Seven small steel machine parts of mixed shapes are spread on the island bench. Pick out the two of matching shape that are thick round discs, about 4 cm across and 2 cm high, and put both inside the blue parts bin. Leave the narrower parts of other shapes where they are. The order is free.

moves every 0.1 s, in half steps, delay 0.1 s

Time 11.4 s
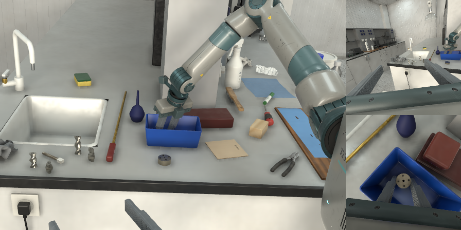C525 R504683592480594529583500555056e575557574 L473620397448507585585501552128e557679314

hold
R502492499
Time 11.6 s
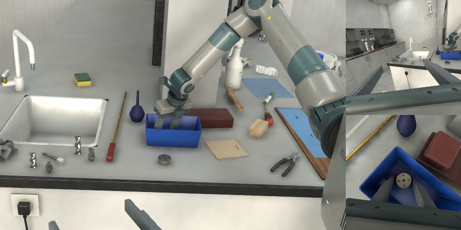C525 R504683591480594529583500556058e575557574 L473620397448507585585501552128e557679314

R502472499
R502448499
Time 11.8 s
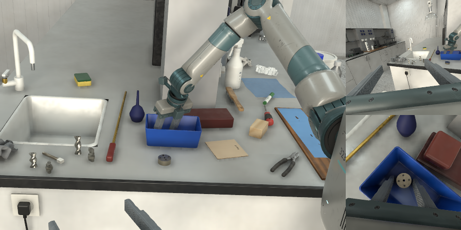C525 R504683591480594529583500555058e575557574 L473620397448507585585501552128e557679314

R503412497e529450481
R505386487e540436473
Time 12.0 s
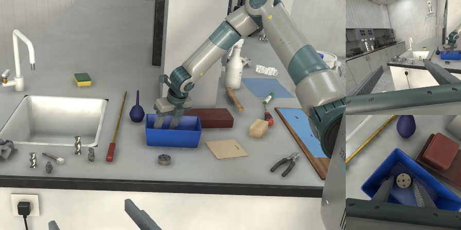C525 R504679592480594529583500555058e578554573 L473620397448507585585501552128e557679314

R511382460500496500500e542428466
R518396428499490498500e538430463
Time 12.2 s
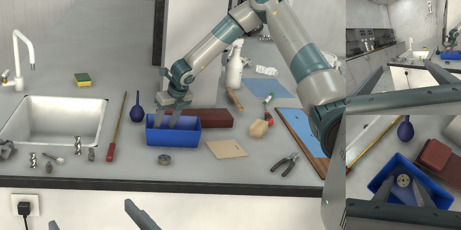C525 R504670591480594529583501556058e581548570 L473620397448507585585501552128e557679314

R523424395499484498500e525434458
R528452373498482496500e521456473
